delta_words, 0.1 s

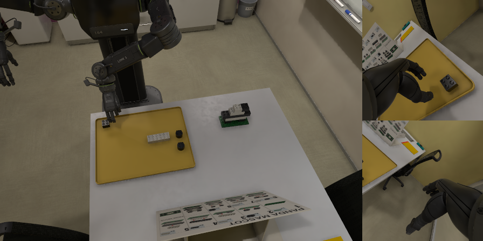R -596 652 669, 0 100 0, 20 0 -98, 81, tips 13 -10 103, 18 89 104, 3 90 105, -11 90 102, -24 88 86. L -290 885 655, 1 100 0, -25 0 97, 39, tips 13 -13 105, 20 -65 105, 5 -65 105, -8 -33 55, -18 -33 50. Base. Camera 1709, 1 81 58, 100 -1 0

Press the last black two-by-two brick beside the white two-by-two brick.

R right 0 tipaway 0t500500500i500500500r500500500 L left 32 down 6 near 1 tipleft 1t500500500i500500500m500500500r500500500l500500500 B500500500
